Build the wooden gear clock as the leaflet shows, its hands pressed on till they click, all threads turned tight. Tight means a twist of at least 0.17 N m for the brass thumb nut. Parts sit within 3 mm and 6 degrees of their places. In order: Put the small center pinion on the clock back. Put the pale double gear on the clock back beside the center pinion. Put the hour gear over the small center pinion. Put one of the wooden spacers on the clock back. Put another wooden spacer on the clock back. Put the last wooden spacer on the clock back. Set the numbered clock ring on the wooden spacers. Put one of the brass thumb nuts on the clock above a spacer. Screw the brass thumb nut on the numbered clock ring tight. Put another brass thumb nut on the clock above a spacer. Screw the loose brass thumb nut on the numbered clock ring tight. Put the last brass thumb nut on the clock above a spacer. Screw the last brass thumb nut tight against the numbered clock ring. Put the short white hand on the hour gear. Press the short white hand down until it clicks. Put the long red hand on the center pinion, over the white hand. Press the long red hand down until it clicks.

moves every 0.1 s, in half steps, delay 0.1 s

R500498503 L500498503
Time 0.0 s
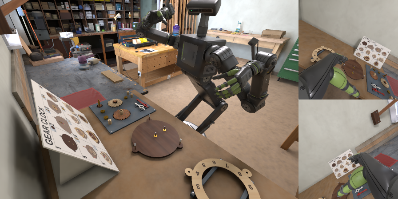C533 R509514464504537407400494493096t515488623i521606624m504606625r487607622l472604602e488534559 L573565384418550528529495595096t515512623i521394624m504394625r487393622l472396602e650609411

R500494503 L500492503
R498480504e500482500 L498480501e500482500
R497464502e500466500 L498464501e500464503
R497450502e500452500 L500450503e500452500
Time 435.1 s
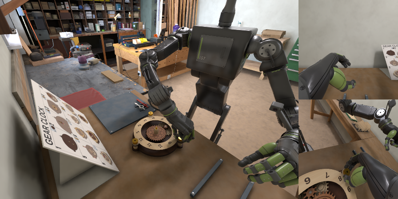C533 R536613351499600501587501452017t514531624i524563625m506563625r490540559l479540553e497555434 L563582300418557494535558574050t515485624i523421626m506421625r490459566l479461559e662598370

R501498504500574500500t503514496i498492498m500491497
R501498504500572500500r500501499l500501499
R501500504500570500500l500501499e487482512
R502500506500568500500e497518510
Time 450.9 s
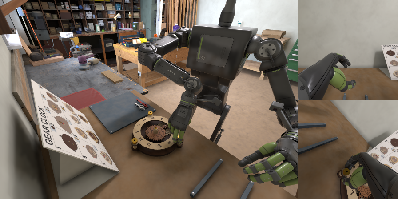C533 R536614351500600500452500412031t515524624i523570625m506569625r490541565l478540558e498547430 L563582300418557494535558574050t515485624i523421626m506421625r490459566l479461559e662598370

R500498503500434500500r500499501e470484530
R500496503499440498500r500499501
R500496503499452498500l501499501
R500496503499474498500
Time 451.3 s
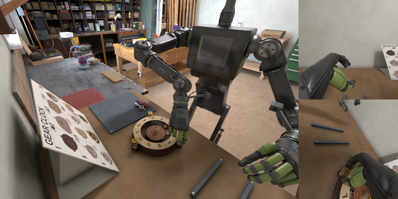C533 R536614351500600500493500400031t515524624i523570625m506570625r490540566l479539559e493545436 L563582300418557494535558574050t515485624i523421626m506421625r490459566l479461559e662598370

R500498503500492500500
hold
hold
hold
Rt500504500i500495500m500495500
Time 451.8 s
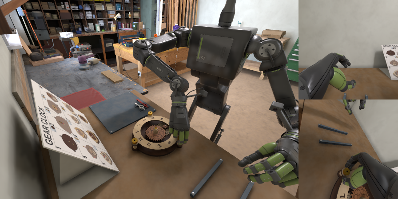C533 R536614351500600500496500400031t515524624i523570625m506570625r490540566l479539560e493544436 L563582300418557494535558574050t515485624i523421626m506421625r490459566l479461559e662598370

hold
Ri500495500m500495500
Rt500503500i500495500m500495500
Ri501500500m500495500
Rt500503501i500501500m500499500
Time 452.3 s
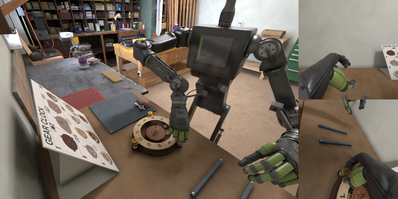C533 R536614351500600500496500400021t515528624i524564626m507564626r490540566l479539560e493544436 L563582300418557494535558574050t515485624i523421626m506421625r490459566l479461559e662598370

R501498504t500501500
Rt500505499i499495499m500496498r500500499l500500499
Rt501510497i499492498m499492497r500500497l500500498
Rt501515495i499490497m499489495l501500497
Rm499490496r500500497
Rt501510497i499493498m500493498r500500497l501501497
Rr500500497
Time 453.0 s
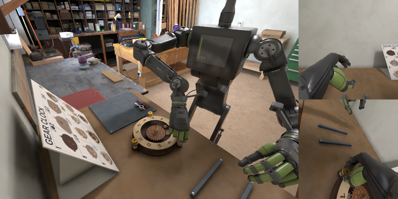C533 R536614351500600500496500400017t515531624i524563625m506562625r490540562l479539556e493544436 L563582300418557494535558574050t515485624i523421626m506421625r490459566l479461559e662598370

Rt501511497r500500497l500500498
Rt501513496i499492498m500492497r500500497l500500498
R501498504500504500500t501520493i498488497m500488495l500500498
R501498504500510500500t502524491i498486496m500487494r500501498l500501498
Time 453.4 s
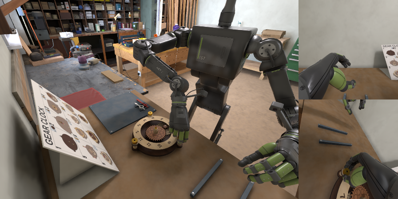C533 R536614351500600500495500400016t515531624i524563625m506562625r491540559l479539553e493544436 L563582300418557494535558574050t515485624i523421626m506421625r490459566l479461559e662598370

R500498503500516500500t501517494i498490497m499490496
R501496502498518501500i498491497m499491496r499501499l500501499e507502492
R501496502498520501500r499501499l500501499
R500498503500520500500t503518494
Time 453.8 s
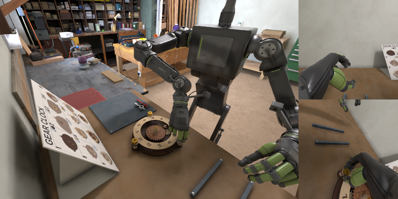C533 R536614351499600500483500402016t513530624i524562625m506562625r490541557l479541552e494545435 L563582300418557494535558574050t515485624i523421626m506421625r490459566l479461559e662598370

R500496503500518500500t505519494m500490496r500501499l500501499
R500496503500518500500t506522493i498490497m499488495r500502499
R500498503500520500500t506524491i498489496m499487494
R498498504500520500500t507526491i498489496m499486494
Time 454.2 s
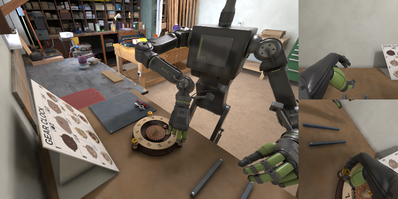C533 R536614351500600500469500405016t512530623i524561625m506562625r490543556l478542551e496547433 L563582300418557494535558574050t515485624i523421626m506421625r490459566l479461559e662598370

R498498504500516500500e509496488
R498498504500512500500t509525491i497489496
R500498503500508500500
R500498503500506500500
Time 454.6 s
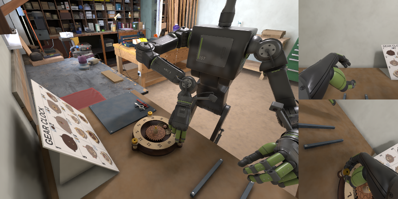C533 R536614351500600500461500408015t511531624i524561625m506562626r490543556l478542551e497546432 L564582300418557494535558574050t515485624i523421626m506421625r490459566l479461559e662598370

R500498503500506500500
R500498503500508500500t511525491
R500498503500498500500
hold
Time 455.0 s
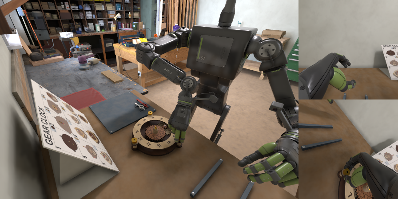C533 R536614351500600499459499409015t511531624i524561625m506562626r490543556l478542551e497547431 L563582300418557494535558574050t515485624i523421626m506421625r490459566l479461559e662598370

Rt512526490i497488496
hold
hold
Rt507515496i498493498m500492497
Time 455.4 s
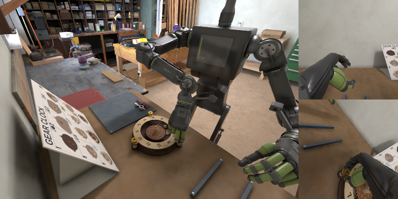C533 R536614351500600499460499408016t512531624i524561625m506562626r490543556l478542551e497546432 L563582300418557494535558574050t515485624i523421626m506421625r490459566l479461559e662598370

Rt500501500i500499500m500499500
Rt500498500i500502500m500502500
Rt500496500i500504500m500504500
Rt502493500i500508500m500508500r500499502l500499501
Rt503494500m500507499r500498504l500498504
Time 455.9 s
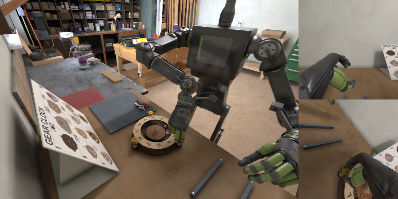C533 R536614351500600500460500408021t511528624i524564626m506565626r490543556l478542551e497546432 L563582300418557494535558574050t515485624i523421626m506421625r490459566l479461559e662598370

Rt502497500m500504499r500499503l500499503
Ri499501500r500499506l501499505
Rt501501500m500499500
Rr500499505l500500503
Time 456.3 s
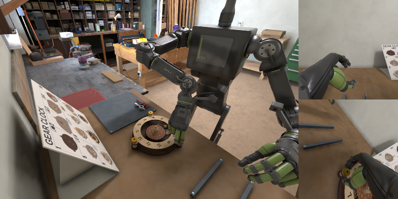C533 R536614351500600500460500408033t514523624i524570626m506571625r490541561l478540555e497547432 L563582300418557494535558574050t515485624i523421626m506421625r490459566l479461559e662598370

Rr500500502l500500502
Rr500500502
hold
Rl501500501
hold
R500490503
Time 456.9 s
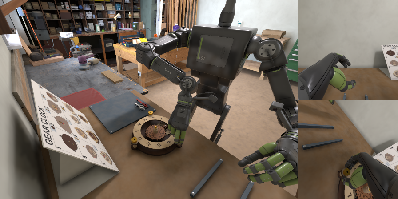C533 R536614351500600500460500408032t515524624i523570626m506570625r490540566l479539559e497547432 L563582300418557494535558574050t515485624i523421626m506421625r490459566l479461559e662598370

R500478503
R500472503
hold
hold
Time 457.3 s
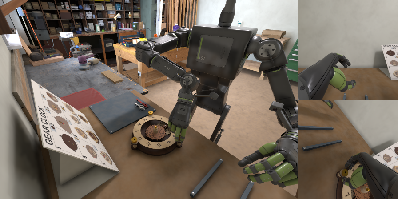C533 R536610351500600500460500408032t515524624i523570626m506570625r490540566l479540559e496545432 L563582300418557494535558574050t515485624i523421626m506421625r490459566l479461559e662598370

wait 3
Rt501497501i500504501m500497499
Rt500487502i498515502m499484488
Rt500475501i496527500m499476471
Rt500470498i493528497m500479461
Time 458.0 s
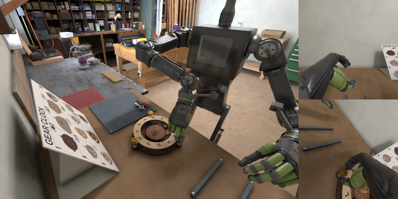C533 R536610351500600500460500408040t515515626i522581628m505558617r490540566l479540559e496545432 L563582300418557494535558574050t515485624i523421626m506421625r490459566l479461559e662598370

Rt501478497i494519496m501493467
Rm501498484
Rt500496499m501498493
Rm500499495
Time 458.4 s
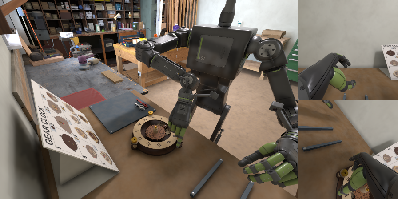C533 R536610351500600500460500408071t515489623i516606624m506544579r490540566l479540559e496545432 L563582300418557494535558574050t515485624i523421626m506421625r490459566l479461559e662598370

R501494504t499508501i499496501
R497478510500498500500t500517502i499488502m500501498
R489460518500496500500t500515501i500488501
R469462545500496500500t500511500i500487500e462474543
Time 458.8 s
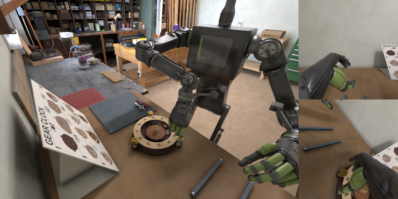C533 R535607352500600500461499408055t515500625i515597626m506544574r490540566l479540559e495542433 L563582300418557494535558574050t515485624i523421626m506421625r490459566l479461559e662598370

R450476574500496500500t500510500i500489500e445474570
R439490592500496500500t500513500i500488500e441484588
R437496596500496500500t500512500i500488500e445490598
R439498595t500510500i500488500e453494602
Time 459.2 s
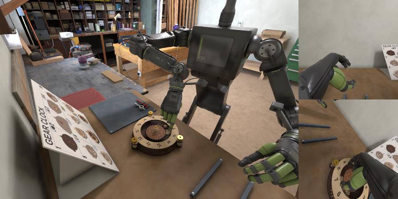C533 R526603365500600499463499407036t515512625i515583626m506544574r490540566l479540559e486539446 L563582300418557494535558574050t515485624i523421626m506421625r490459566l479461559e662598370

R437498596502496499500t500503499i500495499r500500499e459492613
R437500596502496499500i500497500r500499500e468494618
R436498595500496500500t500503499i500494499r500500499e478488621
R437498594t501514497i502484497m500500497r500500498l500500498
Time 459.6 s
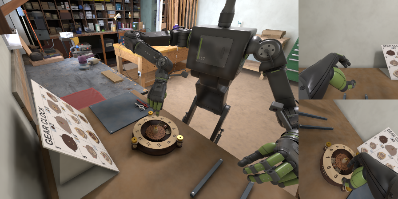C533 R511603388500600499466499406023t515520624i515573625m506544574r490540566l479540559e476537477 L563582300418557494535558574050t515485624i523421626m506421625r490459566l479461559e662598370

R437500594500496500500t500501500i500498500m500500501r500501500l500499500
R437504596t500497501i499505501m500500501r500500501
R439508592502496499500
R452532573502496499500l500500501
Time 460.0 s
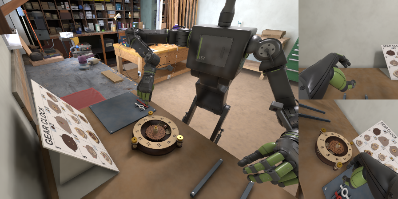C533 R498604408500600499468499405018t515524624i515569625m506544574r490540566l479539559e478536504 L563582300418557494535558574050t515485624i523421626m506421625r490459566l479461559e662598370

R465556551500496500500
R480558530
R494542512501498502500
R501522502
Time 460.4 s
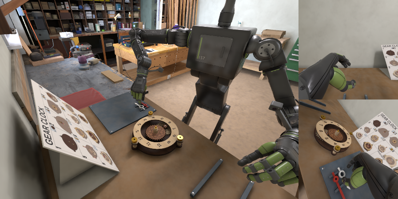C533 R491614418500600499471500404020t515522624i515571625m506544574r490540566l479539560e480540511 L563582300418558494535558574050t515485624i523421626m506421625r490459566l479461559e662598370

hold
hold
hold
hold
hold
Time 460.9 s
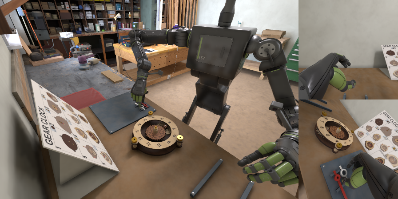C533 R491616417500600500471500404020t515522624i515571625m506544574r490540566l479539560e480540510 L563582300418557494535558574050t515485624i523421626m506421625r490459566l479461559e662598370

hold
hold
R502500499
hold
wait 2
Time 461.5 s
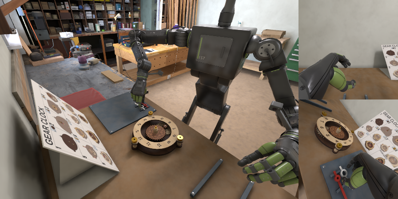C533 R491616417500600500471500404020t515522624i515571625m506544574r490540566l479539560e479541510 L563582300418557494535558574050t515485624i523421626m506421625r490459566l479461559e662598370

R502508499499496498500e497494492
R502520499499492498500e496496488
R502522499e498506487
R503520500e498510491
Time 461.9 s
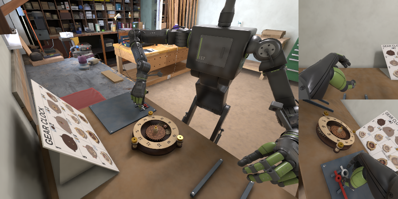C533 R491620417500600500475500403020t515522624i515571625m506544574r490540566l479539560e479540508 L563582300418557494535558574050t515485624i523421626m506421625r490459566l479461559e662598370

Re499506496
hold
R501506504t500505500i500498501
hold
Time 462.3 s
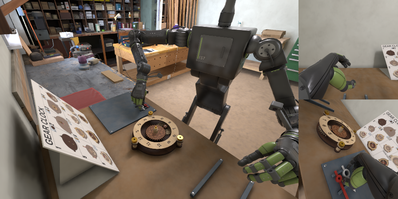C533 R491620416500600498475499403018t515523624i515569625m506544574r490540566l479539560e479541508 L563582300418557494535558574050t515485624i523421626m506421625r490459566l479461559e662598370

Rt500505500i500497500
Rt500504500i500495500
Rt500504500
Rt500501500i500499500
Rt500505499i501495499m500500499r500500499l500501499
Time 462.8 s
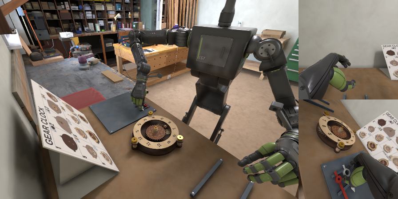C533 R491620416500600498475498403013t515528625i515568626m506544574r490540566l479539560e479541508 L563582300418557494535558574050t515485624i523421626m506421625r490459566l479461559e662598370

Rt501509497i502490497m500500497r500500497l501500497
Rt501510497i502489497l501500497
Rt501510497i502488497m500500497r500500497l501501497
Rm500500497r500500497l501500497
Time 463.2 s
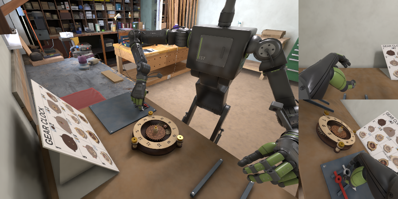C533 R491620416500600498475498403010t516530624i516567625m506544571r490540563l479539556e479541508 L563582300418557494535558574050t515485624i523421626m506421625r490459566l479461559e662598370

Rt500508498m500500497r500500497l500500498
Ri501488497m500500497r500500497l500500498
R502504506t500504499i500494499m500500499r500500499l500500499
R502498503t501500500i501500500m500500502r500500502l500500501
